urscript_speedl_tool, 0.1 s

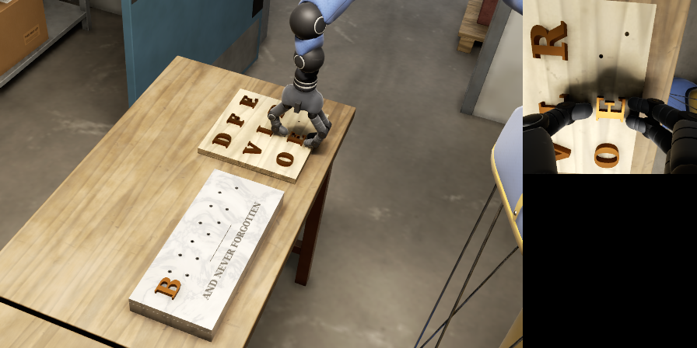R 190 1174 1397, 0 100 0, 94 0 -35, 51, tips 0 -38 161, 15 36 162, -15 36 162. Base. Camera 1182, 5 69 73, 100 -8 0

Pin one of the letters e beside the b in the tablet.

speedl(in_tool([0.000, 0.000, 0.000, 0.00, 0.00, 0.00]), a=5)
rq_move(187)
set_thumb([0.000, 0.000, 0.000])
set_index([0.000, 0.000, 0.000])
set_middle([0.000, 0.000, 0.000])
set_base([0.000, 0.000, 0.00])
